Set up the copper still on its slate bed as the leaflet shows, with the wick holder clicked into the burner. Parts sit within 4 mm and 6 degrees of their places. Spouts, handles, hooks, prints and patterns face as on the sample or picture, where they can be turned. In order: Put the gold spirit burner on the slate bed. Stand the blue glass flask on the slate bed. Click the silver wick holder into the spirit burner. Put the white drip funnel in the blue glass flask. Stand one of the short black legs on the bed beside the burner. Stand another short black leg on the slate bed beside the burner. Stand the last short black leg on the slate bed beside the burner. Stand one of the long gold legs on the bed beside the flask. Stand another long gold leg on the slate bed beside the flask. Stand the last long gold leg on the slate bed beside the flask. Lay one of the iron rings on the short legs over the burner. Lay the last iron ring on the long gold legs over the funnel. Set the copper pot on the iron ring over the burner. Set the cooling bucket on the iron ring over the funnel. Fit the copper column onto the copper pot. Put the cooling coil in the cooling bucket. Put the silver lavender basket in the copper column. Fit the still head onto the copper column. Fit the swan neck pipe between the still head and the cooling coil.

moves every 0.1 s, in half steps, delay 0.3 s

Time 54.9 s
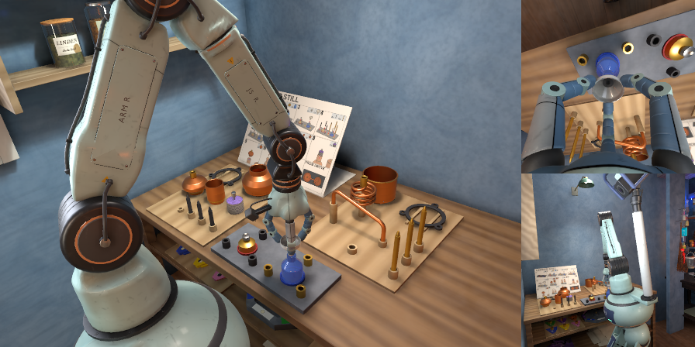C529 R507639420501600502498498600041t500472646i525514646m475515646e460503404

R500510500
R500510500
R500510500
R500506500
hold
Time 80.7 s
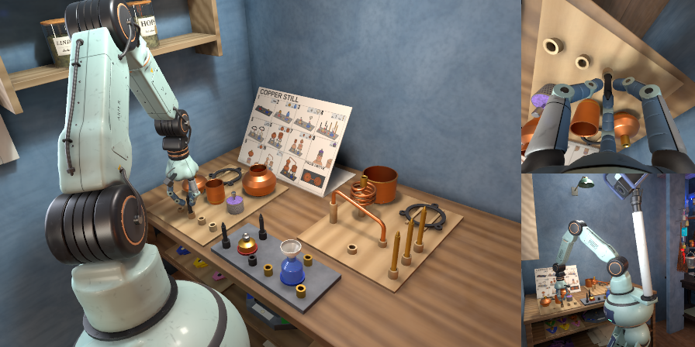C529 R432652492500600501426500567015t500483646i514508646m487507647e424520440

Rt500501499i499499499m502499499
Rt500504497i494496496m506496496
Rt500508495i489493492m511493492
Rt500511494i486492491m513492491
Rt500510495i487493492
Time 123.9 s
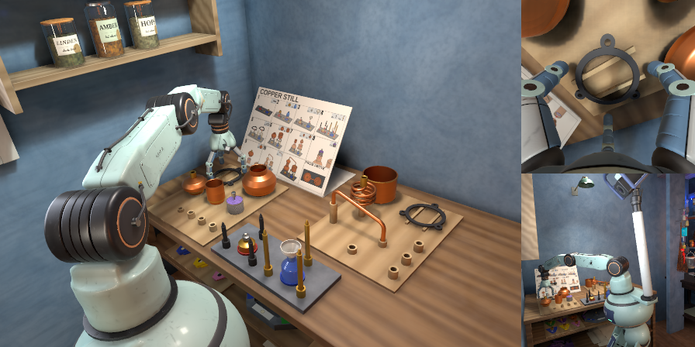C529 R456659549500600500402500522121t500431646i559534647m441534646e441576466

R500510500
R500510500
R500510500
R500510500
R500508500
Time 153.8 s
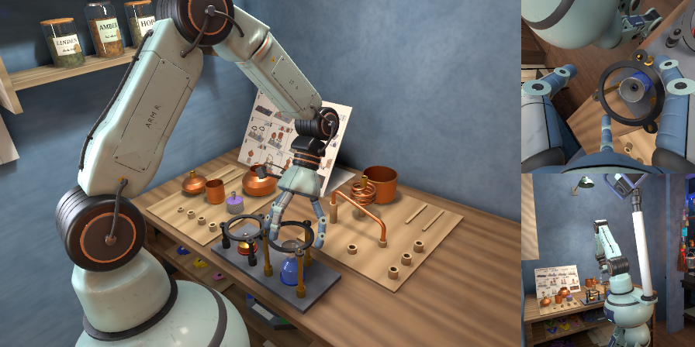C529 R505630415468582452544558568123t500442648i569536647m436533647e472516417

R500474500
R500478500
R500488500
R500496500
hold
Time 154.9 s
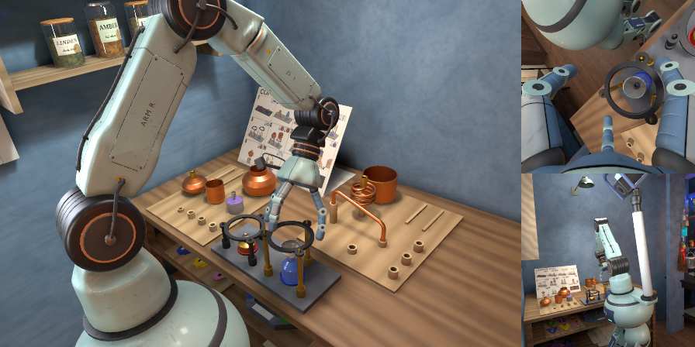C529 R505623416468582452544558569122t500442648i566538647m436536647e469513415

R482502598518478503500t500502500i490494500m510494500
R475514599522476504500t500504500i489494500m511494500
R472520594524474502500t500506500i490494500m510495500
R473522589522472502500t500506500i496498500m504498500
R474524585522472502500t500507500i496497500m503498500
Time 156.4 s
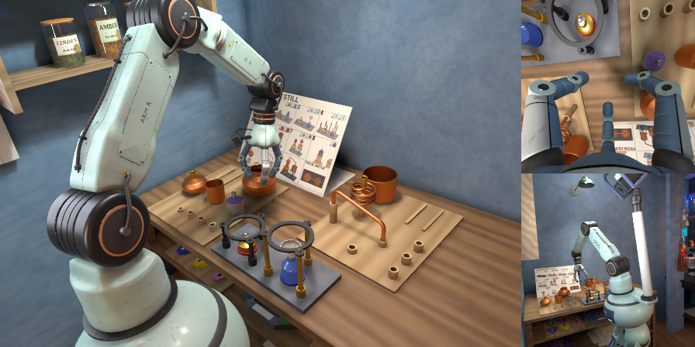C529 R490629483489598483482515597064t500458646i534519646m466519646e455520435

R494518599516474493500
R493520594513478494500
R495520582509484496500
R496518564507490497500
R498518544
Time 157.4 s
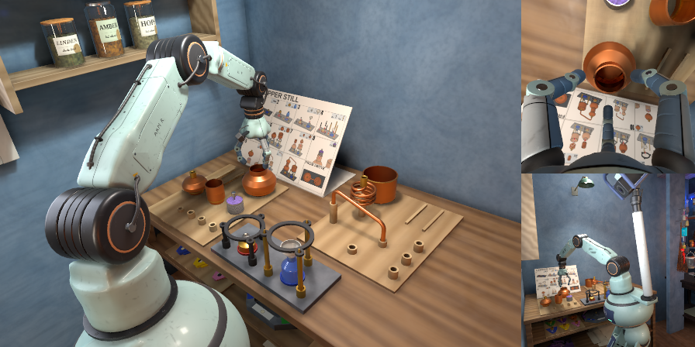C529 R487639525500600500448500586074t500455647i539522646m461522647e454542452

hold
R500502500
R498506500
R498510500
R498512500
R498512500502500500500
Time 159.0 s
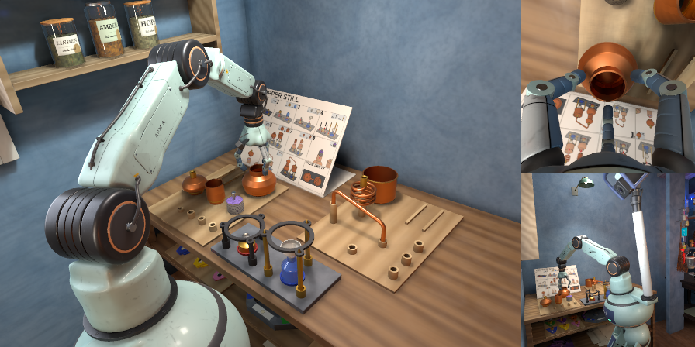C529 R486645525500600501448499586074t500455647i539522646m461522647e454544454

hold
hold
hold
Rt500505500i496498500m504498500
hold
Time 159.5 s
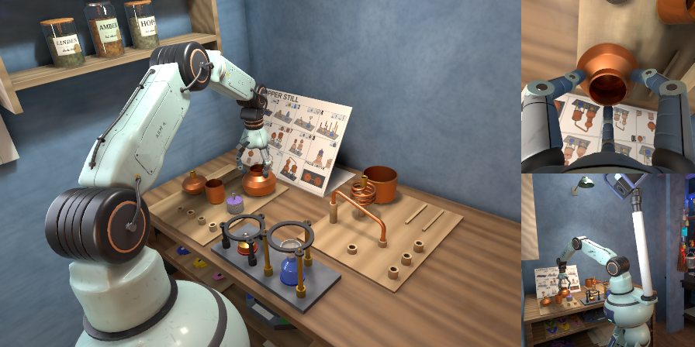C529 R486647525500600501448499586074t500455647i539522646m461522647e454546454

Rt500505500i496498500m504498500
Rt500505500i496498500m504497500
Rt500505500i496498500m504497500
Rt500506500i496498500m505497500
Rt500506500i496497500m505498500
Rt500500499i496497500m505498500
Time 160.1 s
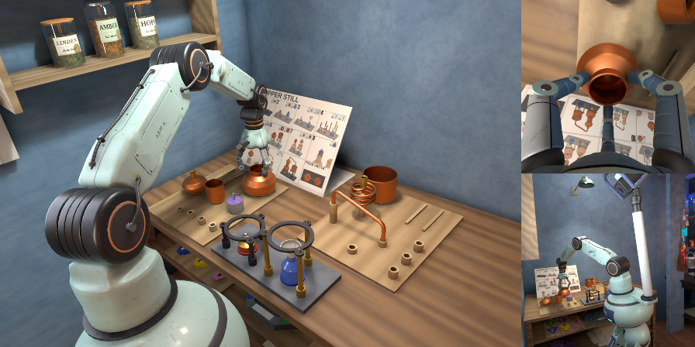C529 R486647525500600501448499586062t500461647i534520647m466520647e454546454

Rt500502500i499500500m501500500
Rt500508497i491495497m509495497
Rt500516496i483490494m517490494
Rt500520493i477487490m523486490
Ri478487491
hold
Rm521487491
hold
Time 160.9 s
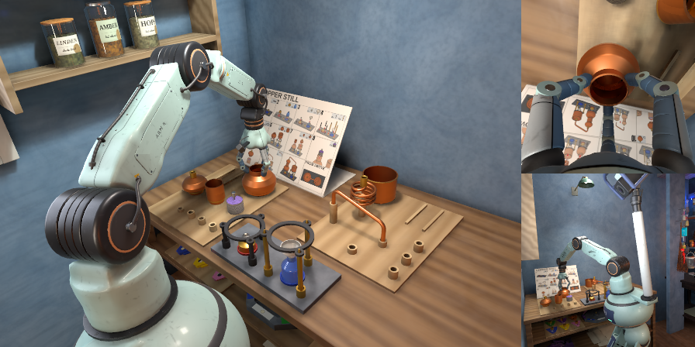C529 R486647525500600501448499586052t500466646i530518646m471517646e454546454

hold
R500482500
R501462496
R499442482
R497430461500502502500
R498432433500504502500
R498444412498506500500
R496454402498508500500
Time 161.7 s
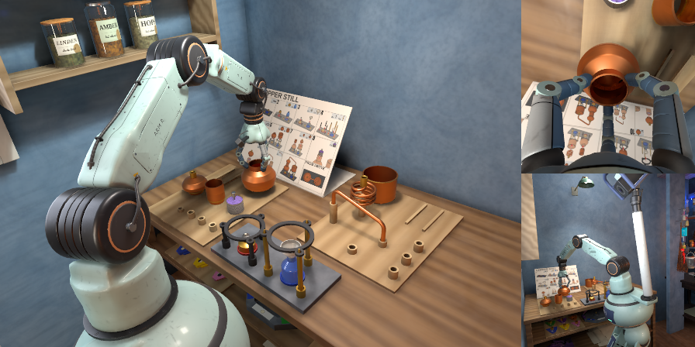C529 R486641524500600501448499586052t500466646i530518646m471517646e453541452

R493460397498508500500
R491464395498508500500
R489468396498508502500
R489470398498508502500
R487474396498508500500
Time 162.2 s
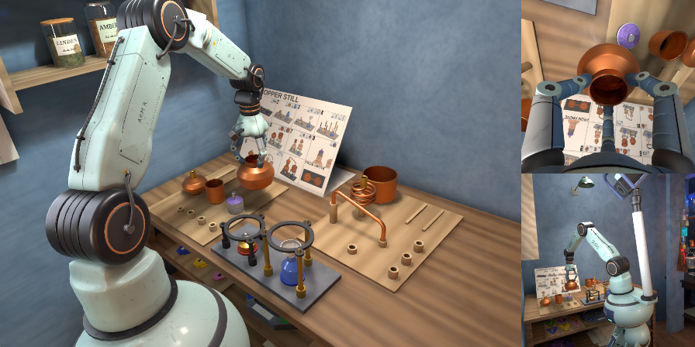C529 R485627501500600501453499588052t500466646i530518646m471517646e448519436

R485476393498508500500
R487478396498508500500
R489484398498506502500
R489490404498506502500
R491506419
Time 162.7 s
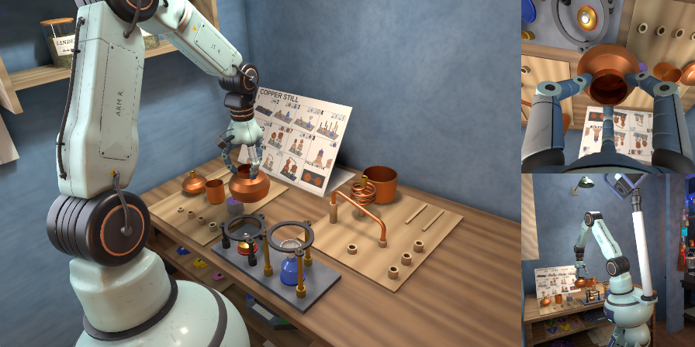C529 R482620473500600501460499592052t500466646i530518646m471517646e441504417

R493520442498502500500
R496524469
R498522487
R499512496
hold
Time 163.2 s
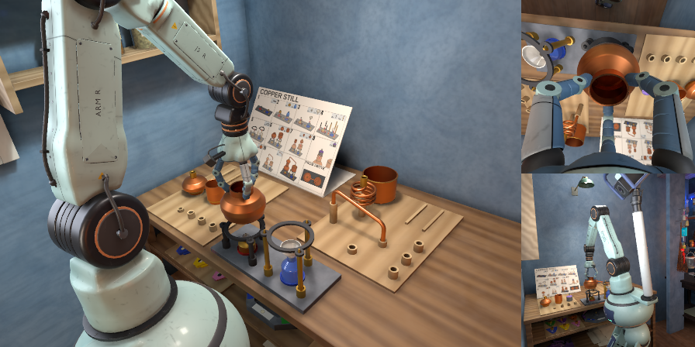C529 R479620450500600501464499593052t500466646i530518646m471517646e436498404

R500498500
hold
Rt500518494i479486491m521486490
hold
hold
R500500500
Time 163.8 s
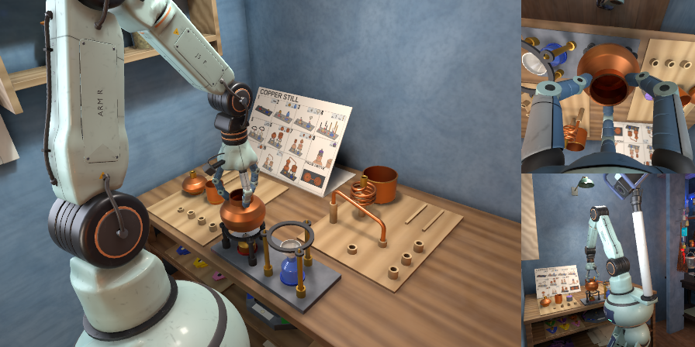C529 R479623448500600500464500593052t500466646i530518646m471517646e437498405

R500504502
R498506502500500498500
R498506502
R500506502
R500506502500500498500
R500506502
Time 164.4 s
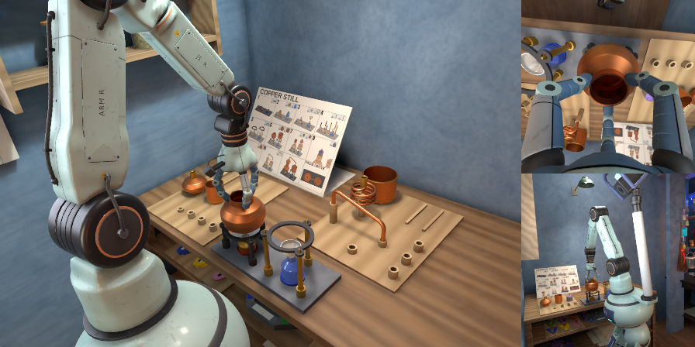C529 R479625448501600500464500593052t500466646i530518646m471517646e437499406

R498508500
R500508500
R500508500
R500508500
R500508500
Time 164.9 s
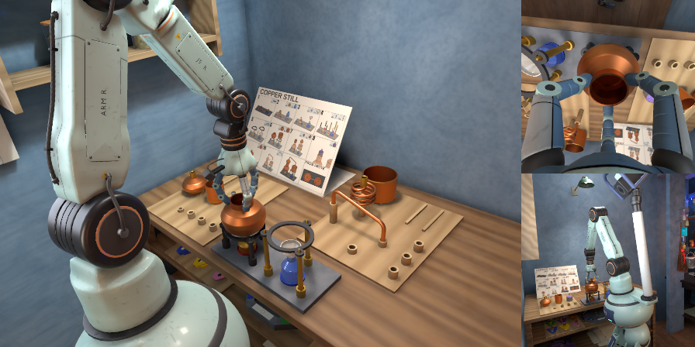C529 R478627449502600500464500593052t500466646i530518646m471517646e438499407

R500504500
hold
hold
R500500500t500514496i484489494m516489494
Rt500505499i494496499m506496499
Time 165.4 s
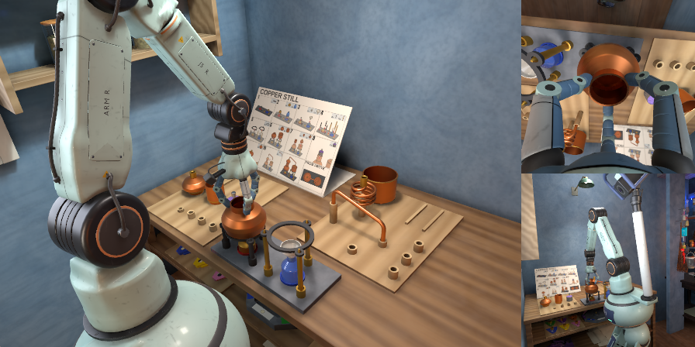C529 R479629449501600501464500593052t500466646i530518646m471517646e439500409

Rt500499500i501501500m499501500
Rt500497500i503502500m497502500
Rt500495500i504503500m496502500
Rt500493500i506503500m494504500
Rt500495500i503502500m495503500
Rm497502500
hold
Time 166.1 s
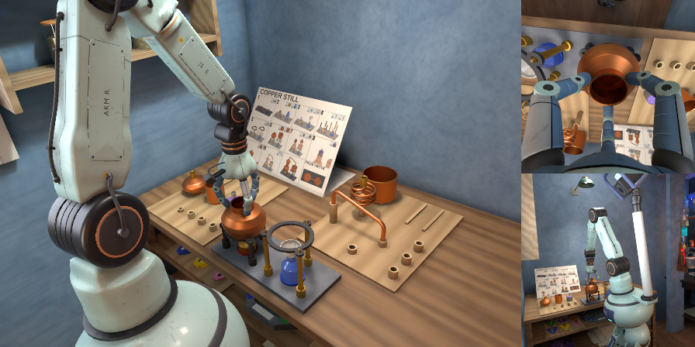C529 R479629449501600501464500593059t500463647i533519646m468518647e439500409

hold
R500484500t500488500i510506500m489506500
R504466501t500477500i521512500m479512500
R530460514502494498500t500466500i530517500m470517500
R560462529503486494500t500476500i524514499m476514499
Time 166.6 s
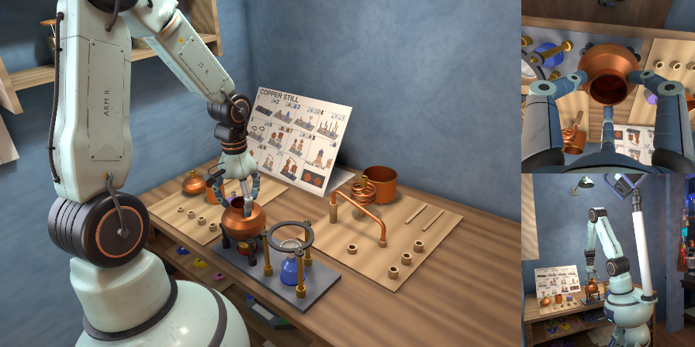C529 R479629449501600500464500593068t500458647i536521646m464521647e439500409

R582470540501478492500t500485499i514508499m486508499
R592476544500472490500
R594482544500468488500
R592486544501466486500
R590492543501466486500
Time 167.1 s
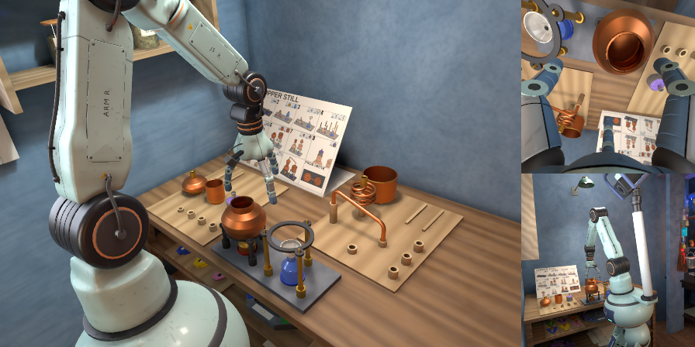C529 R492619455505600502453501588140t500422647i568539647m432539647e441500408

R582498540501466486500
R580502537499466484500
R577506535499466484500
R575508534499466484500
R575510534497466483500
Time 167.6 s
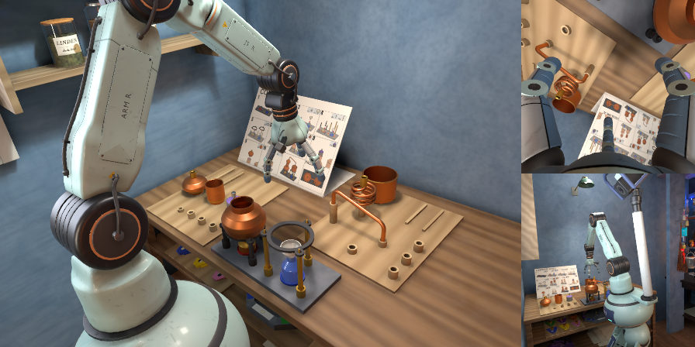C529 R517617467516599505428508569142t500421647i568540646m432540647e452506415

R573510536495466485500
R570510538495468485500
R572508538495468483500
R572506538495468483500
R574504540493466482500
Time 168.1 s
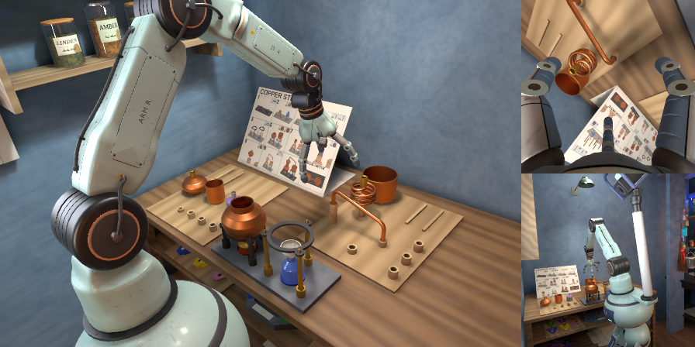C529 R537619476527596508412521543142t500421647i568540646m432540647e463514422

R573504542493468482500
R575504545491470482500
R579502547491468482500
R582504552491468484500
R585510555491470484500
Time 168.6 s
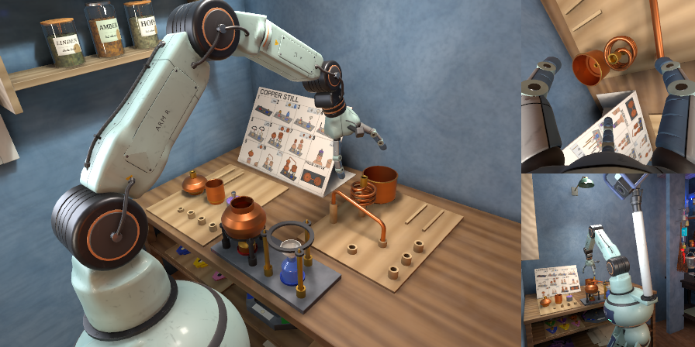C529 R557620487538592512408537513142t500421647i568540646m432540647e473524428

R583528554491474484500
R574544549491476484500
R552556536494482487500
R530558522498488491500
R512546510499494496500
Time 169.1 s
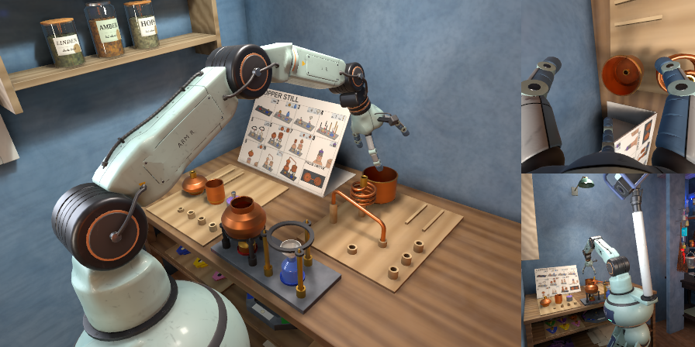C529 R580624501547587514414549484142t500421647i568540646m432540647e486545436

R503532505
R500514502
R500504500
hold
hold
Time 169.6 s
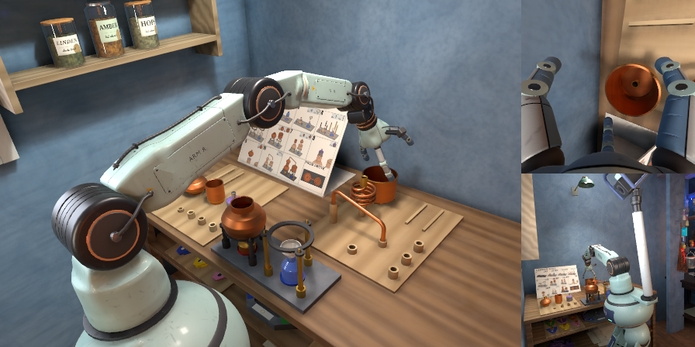C529 R586636505550585515419553476142t500421647i568540646m432540647e492562439

hold
R500504500
R500508500
R500510500
R502510500
R502510500
R500510500500500498500
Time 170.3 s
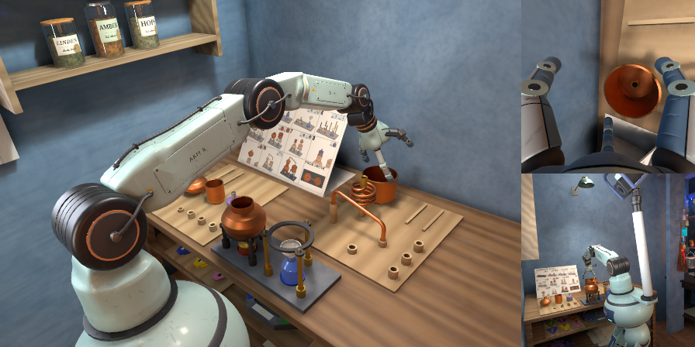C529 R586637505551585515419553476142t500421647i568540646m432540647e492563439

R500510500
R500510500
R500512500
R500512500
R500510500
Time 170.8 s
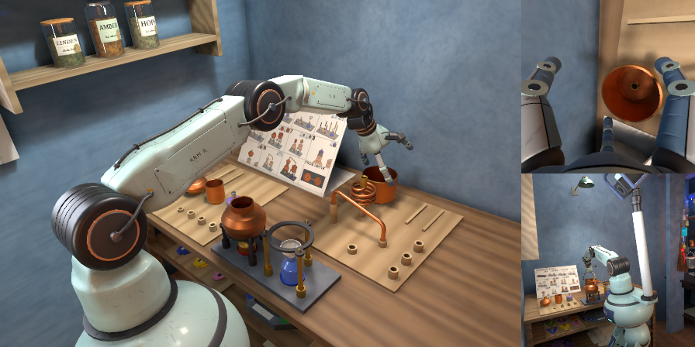C529 R586639505551584516419554476142t500421647i568540646m432540647e492564439

R500510500
R500512498
R500512498
R500510500
R500510500
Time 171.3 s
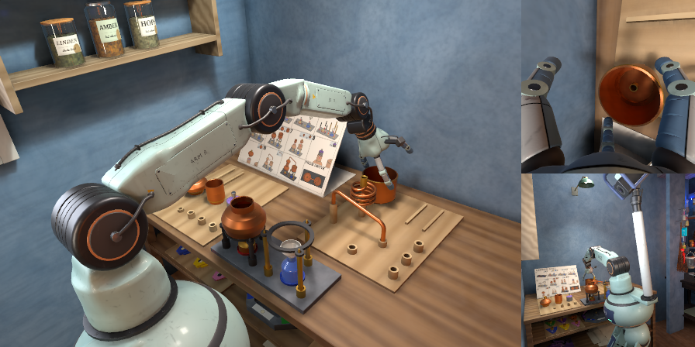C529 R586642505551584516419554476142t500421647i568540646m432540647e492566439

R500510500
R500510500
R500508500
hold
hold
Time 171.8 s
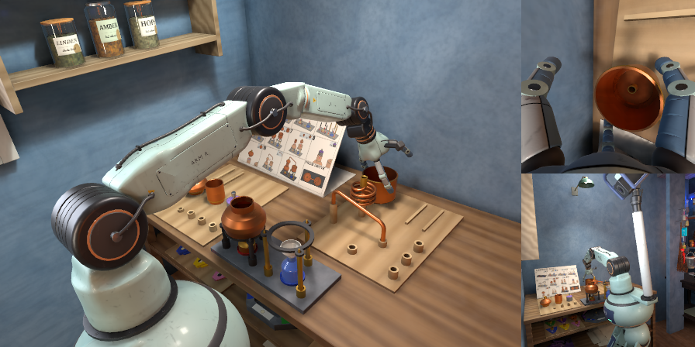C529 R586645505551584516419554476142t500421647i568540646m432540647e492567440

hold
Ri489494501m510494501
Ri488493502m511493502
Ri488493501m511494501
Ri489494499m510494499
Ri490494499m510495499
Ri488493499m512494499
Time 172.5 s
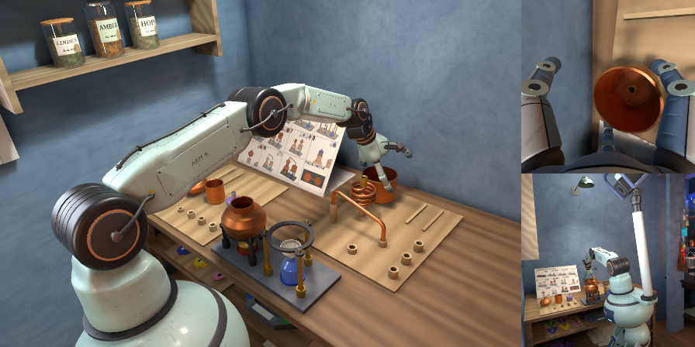C529 R586646505551584516419554476130t500421647i561535648m439535648e492568440

Ri484492499m516493499
Ri481492499m521492499
Ri481494499
Ri481496500m520495500
Ri481497500
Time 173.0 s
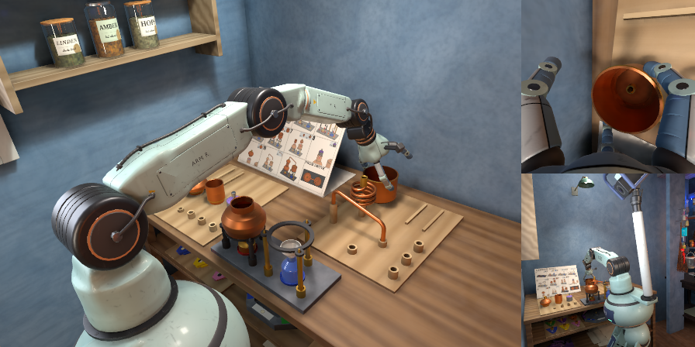C529 R586647505551584516419554476122t500421647i556529646m443531646e492568440

hold
hold
hold
R498496500
hold
